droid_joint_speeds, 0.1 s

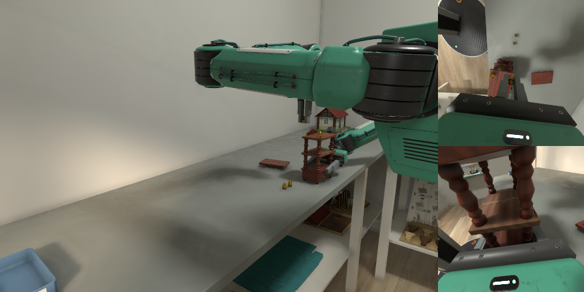R joints 72 51 -106 105 -12 38 -113, 467 -73 45, -17 95 -25, 98 17 0, 72. L joints 97 19 -85 108 98 -95 9, 480 -5 229, 0 0 -100, 98 18 0, 13. Torso joints 558. Base. Camera -189 743 371, 83 -50 -23, -52 -85 -3

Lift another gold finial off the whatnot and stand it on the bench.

[0.00, 0.00, 0.00, 0.00, 0.00, 0.01, -0.01, 0.44, -0.28, 0.38, -0.16, 0.33, -0.32, 0.16, -0.09, 1.00, 0.001, 0.000, 0.000, 0.00]
